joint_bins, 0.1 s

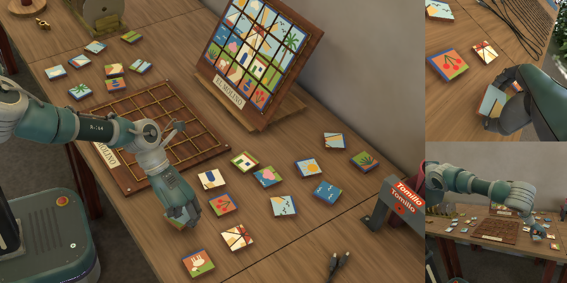R joints 20 81 -56 91 33 -55 104, 415 -564 865, 1 0 -100, 41 -91 0, 53, tips 15 13 124, 24 81 125, 6 81 125, -10 41 57, -21 41 52. Torso joints 809. Base. Camera 203 -1277 1848, 27 65 -71, 93 -37 1

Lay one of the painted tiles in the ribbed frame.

132 124 131 138 126 110 133 101 128 128 128 128 128 128 128 128 128 128 129 127 128 129 127 128 128 128 128
